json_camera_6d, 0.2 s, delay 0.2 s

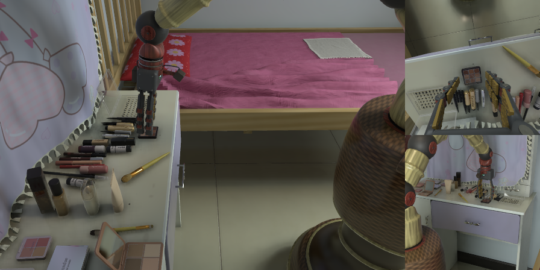R -159 -41 1000, -13 81 58, -12 57 -81, 69. Camera 607, 0 -80 -59
{"arm": {"position": [-0.159, -0.041, 1.000], "rotation": [0.985, 0.173, -0.027, -0.122, 0.567, -0.815], "gripper": 0.069}}

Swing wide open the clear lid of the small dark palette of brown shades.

{"arm": {"position": [-0.149, -0.041, 0.999], "rotation": [0.853, 0.511, 0.103, -0.195, 0.496, -0.846], "gripper": 0.069}}
